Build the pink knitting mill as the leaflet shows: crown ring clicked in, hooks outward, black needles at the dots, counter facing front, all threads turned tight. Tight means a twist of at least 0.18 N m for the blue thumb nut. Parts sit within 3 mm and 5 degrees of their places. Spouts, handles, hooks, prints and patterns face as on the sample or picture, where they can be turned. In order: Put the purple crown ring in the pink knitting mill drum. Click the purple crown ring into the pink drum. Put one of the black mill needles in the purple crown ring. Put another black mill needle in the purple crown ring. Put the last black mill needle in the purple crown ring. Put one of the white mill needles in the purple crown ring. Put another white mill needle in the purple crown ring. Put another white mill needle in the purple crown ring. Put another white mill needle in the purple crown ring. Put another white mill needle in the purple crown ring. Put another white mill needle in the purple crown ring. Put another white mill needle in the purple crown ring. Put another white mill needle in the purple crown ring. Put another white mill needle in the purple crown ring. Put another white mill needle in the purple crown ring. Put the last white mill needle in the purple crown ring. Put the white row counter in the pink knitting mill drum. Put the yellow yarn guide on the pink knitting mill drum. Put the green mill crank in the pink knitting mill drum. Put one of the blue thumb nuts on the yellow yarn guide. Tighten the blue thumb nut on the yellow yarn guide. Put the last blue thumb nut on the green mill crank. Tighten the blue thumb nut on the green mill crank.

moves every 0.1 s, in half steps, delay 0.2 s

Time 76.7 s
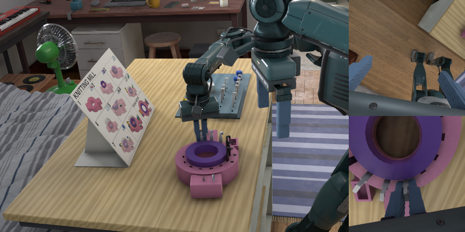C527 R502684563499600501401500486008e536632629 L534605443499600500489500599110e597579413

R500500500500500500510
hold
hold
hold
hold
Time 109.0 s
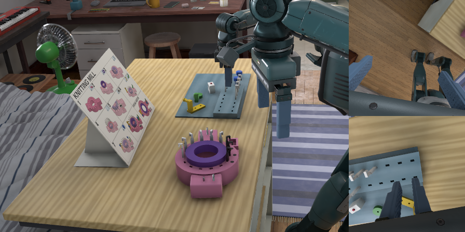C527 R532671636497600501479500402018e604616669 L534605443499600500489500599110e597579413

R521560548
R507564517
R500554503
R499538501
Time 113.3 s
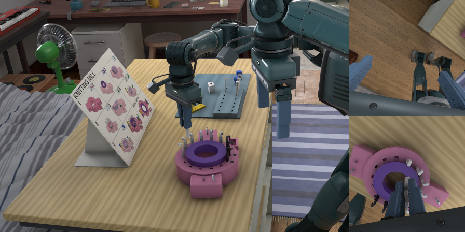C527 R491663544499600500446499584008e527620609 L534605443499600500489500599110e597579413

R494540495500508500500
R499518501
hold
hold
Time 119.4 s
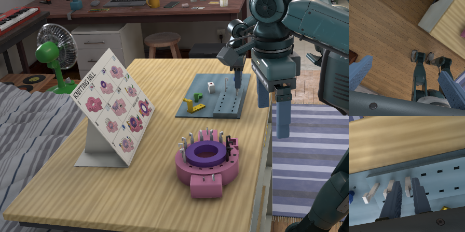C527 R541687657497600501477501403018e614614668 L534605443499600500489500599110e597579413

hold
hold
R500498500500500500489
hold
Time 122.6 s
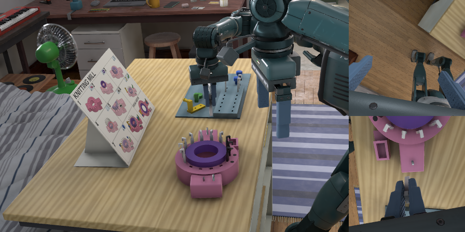C527 R510663577500600502400500496008e544621642 L534605443499600500489500599110e597579413

R461492397499548501500
R459498396501548501500
R458510397501550501500
R459524402500548500500
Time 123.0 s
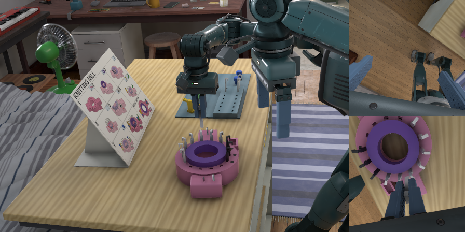C527 R502661555501600502405500532008e531619621 L534605443499600500489500599110e597579413

R468550425499540501500
R478568450500532503500
R487562478499518501500
R494540495
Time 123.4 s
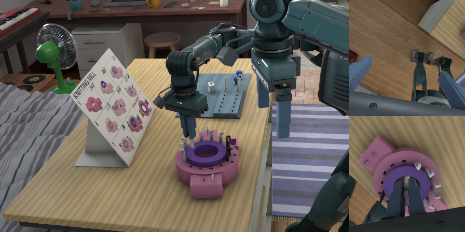C527 R493668533502600503424500565008e525622597 L534605443499600500489500599110e597579413

R499520501
hold
hold
hold
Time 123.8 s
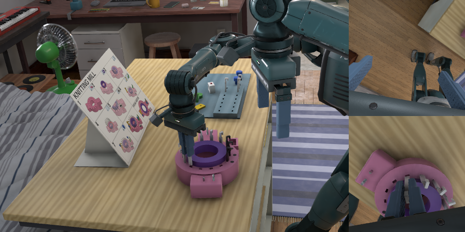C527 R492675531502600502427500568008e525625597 L534605443499600500489500599110e597579413

R500502500
R500504500
R500508500
R500510500
R500512500
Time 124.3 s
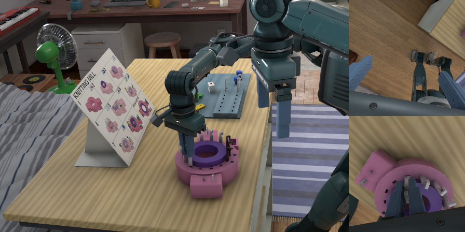C527 R492676531501600502427500568008e525625597 L534605443499600500489500599110e597579413

R500512500
R500512500
R500512500
R499512501
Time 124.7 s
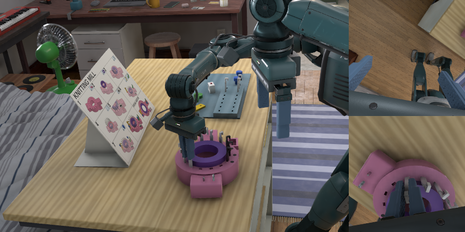C527 R492679531502600502427500568008e525627597 L534605443499600500489500599110e597579413

R499510501
R500510500
R500512500
R500514500
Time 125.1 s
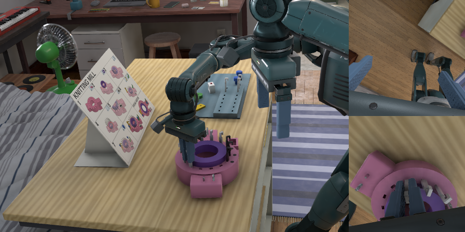C527 R492681531502600502427500568008e526628597 L534605443499600500489500599110e597579413

R500512500
R500508500
R500504500
hold
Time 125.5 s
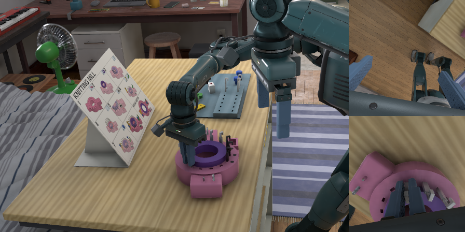C527 R492683531502600502427500568008e526629597 L534605443499600500489500599110e597579413

hold
hold
R500500500500500500510
hold
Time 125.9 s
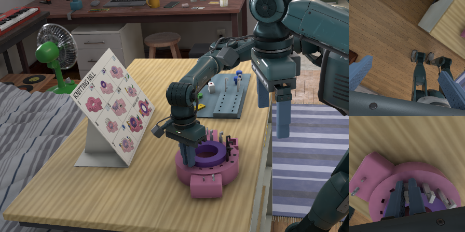C527 R492684531502600502427500568008e526629597 L534605443499600500489500599110e597579413

hold
hold
hold
hold
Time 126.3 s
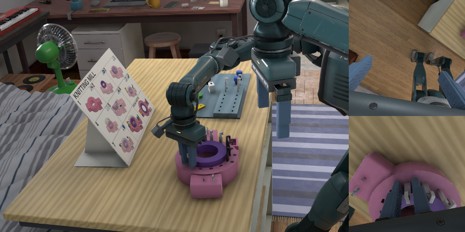C527 R492684531502600502427500568018e526629597 L534605443499600500489500599110e597579413

hold
R500484500
R501464501
R506436508500496500500
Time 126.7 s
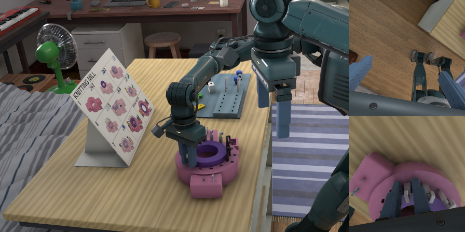C527 R492684531502600502427500568018e526629597 L534605443499600500489500599110e597579413

R510422522500490500500
R518436554500476500500
R524466586500462500500
R530486602500456500500
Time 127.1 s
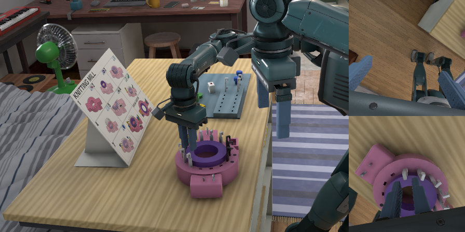C527 R493670535501600502423499564018e525623600 L534605443499600500489500599110e597579413

R530498605500454500500
R530504605501454499500
R530506605500454497500
R531506603499454499500
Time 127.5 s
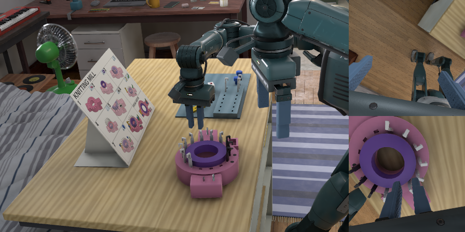C527 R500667557500600502406499535018e531622620 L534605443499600500489500599110e597579413

R531504606500454500500
R530502602500454500500e567494579
R528504603501454499500e574488577
R530506602501454499500e579492571
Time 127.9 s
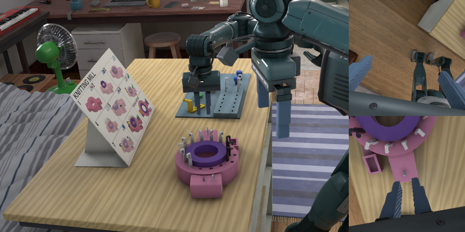C527 R507668582499600501400499497018e547622645 L534605443499600500489500599110e597579413

R530504602500454500500
R530502605500454500500
R530504605501454499500
R530504605503454500500
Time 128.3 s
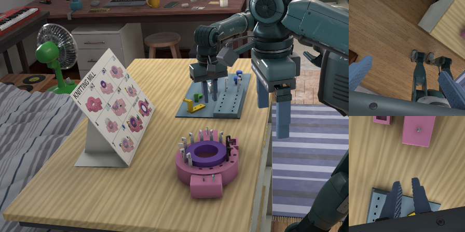C527 R513669602499600501405499468018e560621656 L534605443499600500489500599110e597579413

R530502605501454501500
R530502605500454500500
R528504603501454499500
R530504602503454500500
